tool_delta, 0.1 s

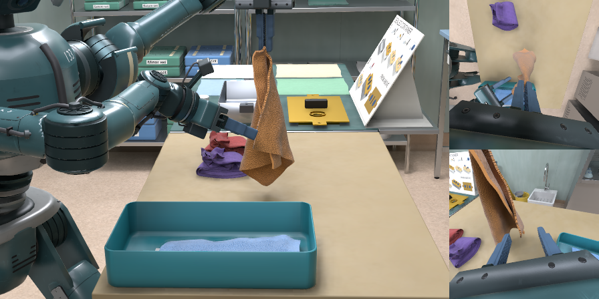R 25 388 1280, 81 48 34, 44 -10 -89, 55. L 76 236 1361, 0 100 0, 97 0 -24, 4. Base. Camera 576, -1 32 95, 100 3 0

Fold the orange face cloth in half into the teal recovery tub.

R500500500 L500500500500500500502 B500500500
